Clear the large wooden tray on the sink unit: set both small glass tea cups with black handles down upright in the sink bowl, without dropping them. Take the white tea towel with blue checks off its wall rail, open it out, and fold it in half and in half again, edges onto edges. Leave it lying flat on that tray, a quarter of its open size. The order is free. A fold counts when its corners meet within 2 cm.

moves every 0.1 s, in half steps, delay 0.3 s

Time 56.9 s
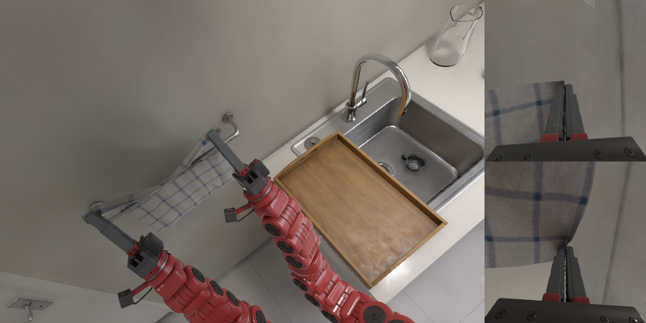C558 R461613333452425547545434440002e503709283 L407613295448426543546433441002e462707253

hold
hold
R507446490500490497500 L508444489496496501500
R513394482499480493500 L513390479492492500500
R518352473499474487500e529360568 L520350472487490499500e490360518
R524342470497474486500e543342570 L524342470483488497500e489344514
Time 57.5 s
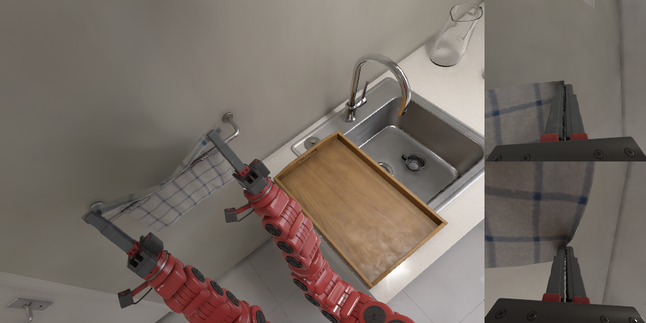C558 R461613333452425547545434440002e504709284 L407613295448426543546433441002e461707253

R530350473494476483500 L531352474480490494500
R541366479491480480500 L539368480479494493500
R564396487490486479500 L561396487480504489500
R588422491490492479500 L586424492482514487500
R613452499490500482500 L613454502484524485500
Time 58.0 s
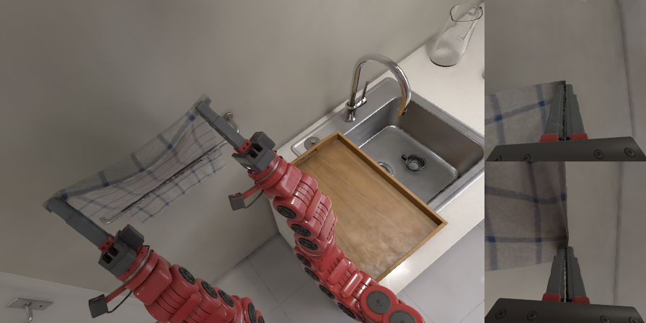C558 R463589330442429540549430448002e509682295 L409589292445430546549429450002e459681256

R632474506490506485500 L629474506487530485500
R640490509491510486500 L639490510489534489500
R643498512491512489500 L642500513489536492500
R639510513490516490500 L640510515490536493500
R636518513490518490500 L637518512490538493500
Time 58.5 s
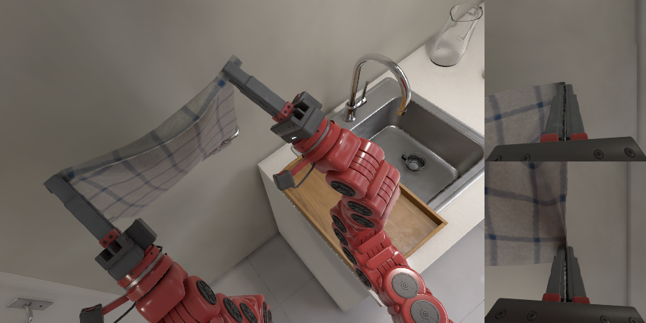C558 R483571329429443542540419457002e533659305 L428571291444443560537418457002e472658256

R634530512489522489500 L637530512487540493500
R633538510487522487500 L634540512486542494500
R630546510486524486500 L633546510484544493500
R629552512483526486500 L630552510484544493500e596504454
R627552510480528489500 L627554510483542494500
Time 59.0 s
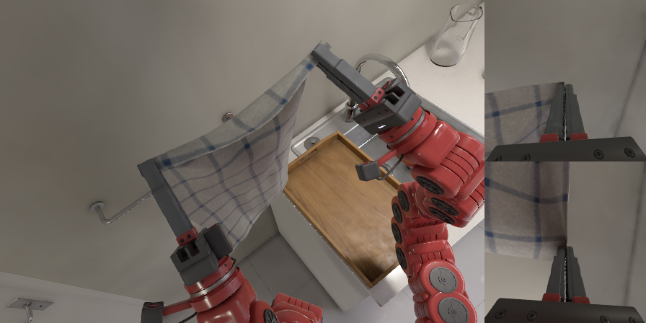C558 R513574333431452554529413459002e567654308 L458574295461451578520413455002e496653253

R629554509479528490500 L629556512483542497500
R626556509474526492500 L625556510483540500500e568508471
R620556509473526493500 L619558511483538500500
R608558508473524493500 L605560511482534502500
R593562505472522492500 L591562511482532502500
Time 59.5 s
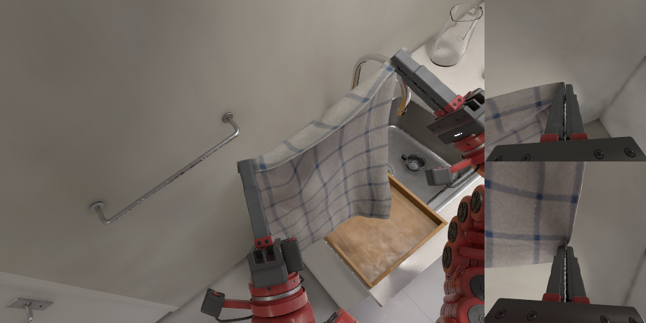C558 R542585336440465572514407467002e597654299 L487585298487462592503408462002e518654243

R576564499473520490500 L568564508480526500500
R564566495472518489500 L555566507480522500500
R555570495473516487500 L547570507479520499500
R551572494473516487500 L541572510479518499500
R548570494474516486500 L538574510477518500500
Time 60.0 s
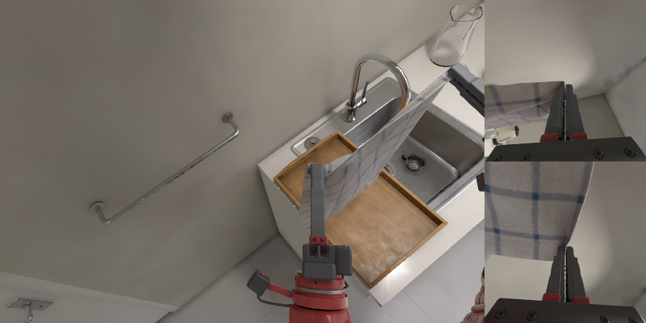C558 R565599339453484587504401484002e617653287 L509599302511474596495403474002e529657238

R545568494474516486500 L534570508480516500500e508514491
R531546494 L521546504486510500500
R517522494490506496500
hold
hold
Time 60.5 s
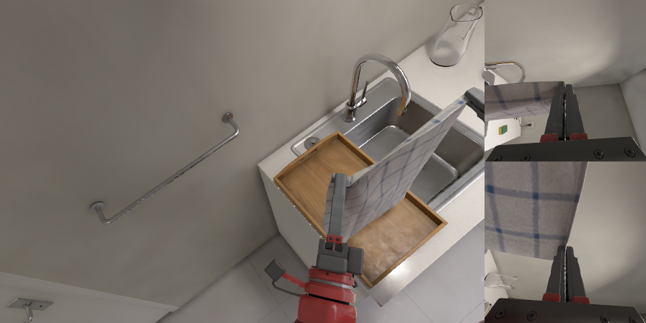C558 R576615338464505593494400503002e625653279 L519615305524489596492401490002e532660236

hold
L500498494
R499496496
R497496494
R496496493
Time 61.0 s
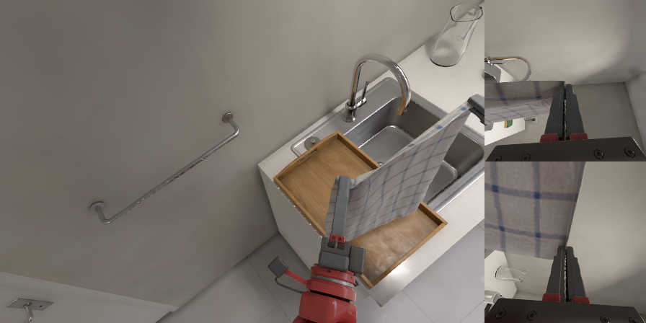C558 R578618338466510594492401507002e626653278 L520618305526492596492400494002e533661235

hold
hold
hold
hold
hold
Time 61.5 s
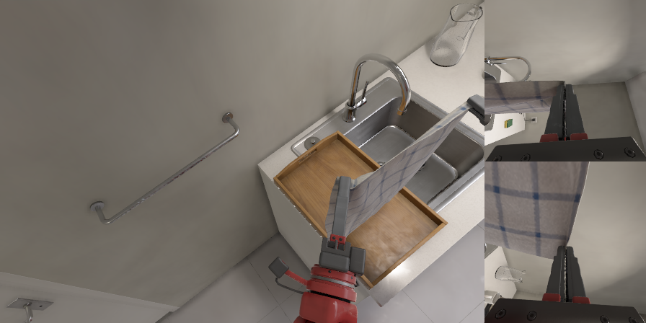C558 R578618338466509594492401507002e625653278 L520618305526492596492400494002e533661235

hold
hold
hold
hold
hold
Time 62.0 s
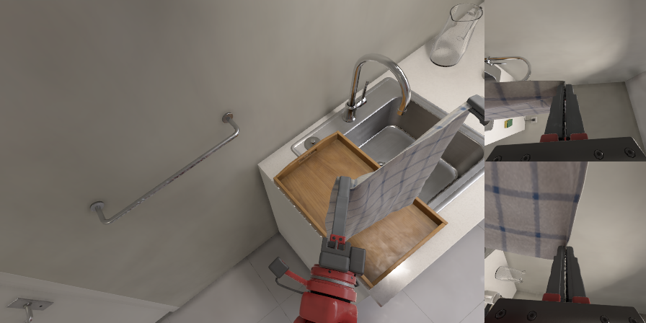C558 R578618338466509594492401507002e625653278 L520618305526492596492400494002e533661235

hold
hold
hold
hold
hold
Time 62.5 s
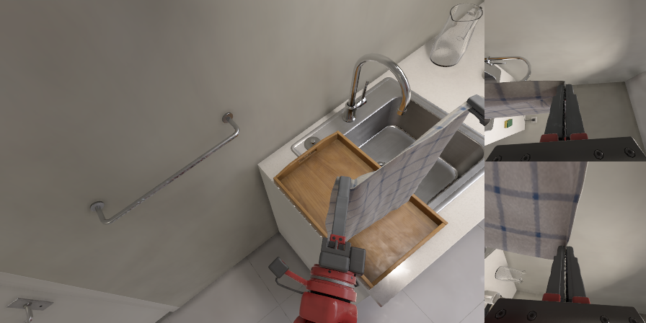C558 R578618338466509594492401507002e625653278 L520618305526492596492400494002e533661235

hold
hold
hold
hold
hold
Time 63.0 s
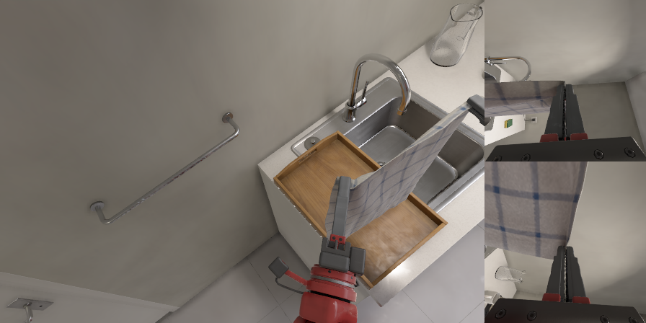C558 R578618338466509594492401507002e625653278 L520618305526492596492400494002e533661235

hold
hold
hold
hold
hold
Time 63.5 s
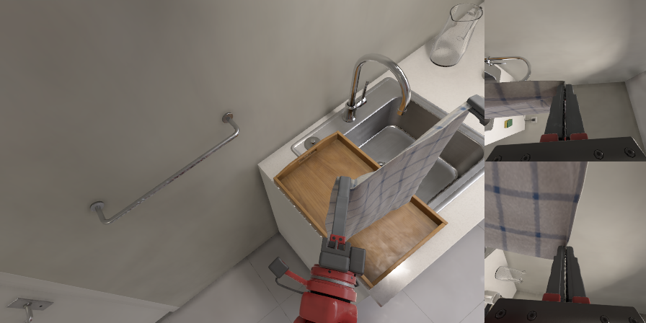C558 R578618338466509594492401507002e625653278 L520618305526492596492400494002e533661235

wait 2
R489512511499492504500 L486514511496494501500
R476528527499484510500 L475530528493488501500
R466544543499478513500 L465544541490484504500
R464550548499480513500 L464550545489484503500
R464552548497482509500 L462552547489484503500
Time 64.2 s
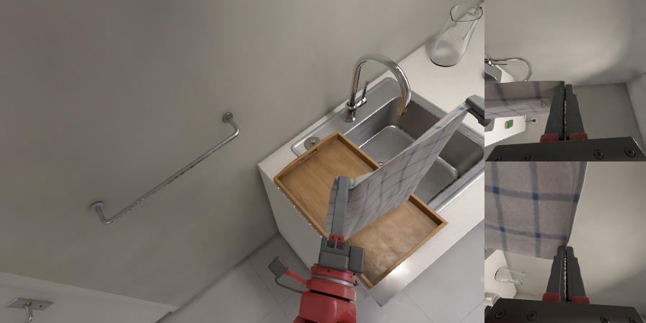C558 R577619339464509593493400507002e625654279 L519619306524493597493400495002e533661235

R464554548496486504500 L462554547489482503500
R462558553493490501500 L461558551489482506500
R462568558493494499500e458562546 L461568557486484506500
R458574563491496497500 L458574563483484509500
R457578567489498494500 L455578565480486509500
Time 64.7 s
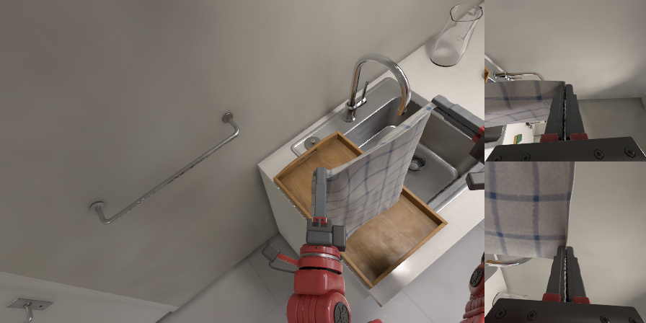C558 R570629349451507587499400508002e619670291 L512629316514500599495400501002e530668241

R455580565487498493500 L455580565479486510500
R455580565487500493500 L455584565479488510500
R455582565486502492500 L455586565479490510500
R455584568486502492500 L455584568480490509500
R455582568484502493500 L454582567482492510500
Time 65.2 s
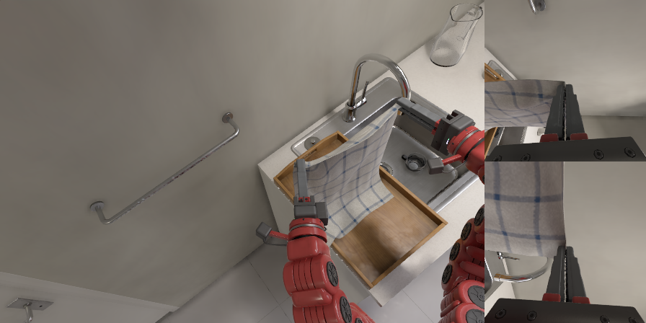C558 R560647365448516584496401516002e608682300 L502647332500515599501401515002e524678249

R457582567484504496500 L455584568483492509500
R457580567484504496500 L457584567485494510500
R458582568484504499500 L457584567487494510500
R458584568486506500500 L455584568492496511500
R458584568486506503500 L455584568493496513500
